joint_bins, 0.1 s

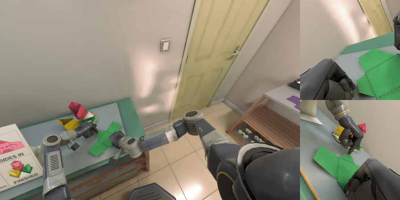R joints 12 56 -111 90 -3 -46 87, 429 135 26, 19 25 -95, 77 56 30, 0, tips 21 44 81, 18 46 124, 6 44 74, -10 40 66, -22 39 59. L joints 43 21 -22 76 59 -72 -64, 537 254 35, 20 -27 -94, -76 56 -33, 0, tips 21 -44 80, 17 -49 125, 6 -43 75, -10 -40 66, -22 -39 59. Torso joints 589. Base. Camera 113 -18 674, 70 -17 -70, -23 -97 0

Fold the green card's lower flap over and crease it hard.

128 128 128 128 128 128 128 0 128 128 128 128 128 128 128 128 128 128 128 128 128 128 128 128 127 128 128 128 129 127 0 128 128 128 128 128 128 128 128 128 128 128 128 128 128 128 128 128 128 128
